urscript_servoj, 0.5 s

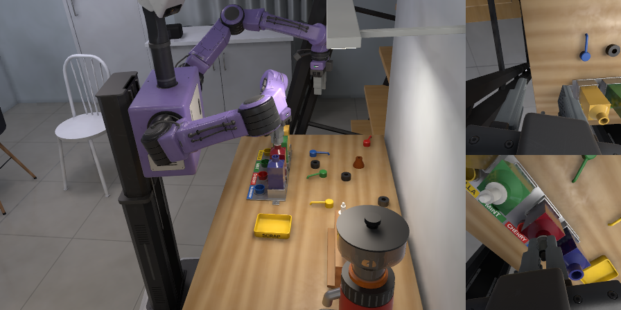R joints 109 15 80 105 -45 -96 64, 389 37 173, 1 0 -100, 80 -60 1, 12. L joints 139 35 30 81 -20 -90 21, 570 320 232, 0 0 -100, -39 -92 0, 46. Torso joints 705. Base. Camera 370 -1279 905, -9 86 -51, 99 5 -10
servoj([1.9015, 0.2608, 1.3914, 1.8395, -0.7846, -1.6783, 1.1096]) # right
rq_move(223) # right
servoj([2.4186, 0.6179, 0.5171, 1.4061, -0.3541, -1.5645, 0.3737]) # left
rq_move(130) # left
set_torso([0.705])
set_base([0.000, 0.000, 0.0000])

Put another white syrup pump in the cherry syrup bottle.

servoj([1.9000, 0.2603, 1.3894, 1.8399, -0.7892, -1.6746, 1.1084]) # right
rq_move(169) # right
servoj([2.4180, 0.6172, 0.5175, 1.4048, -0.3534, -1.5652, 0.3736]) # left
set_base([0.000, 0.000, -0.0002])
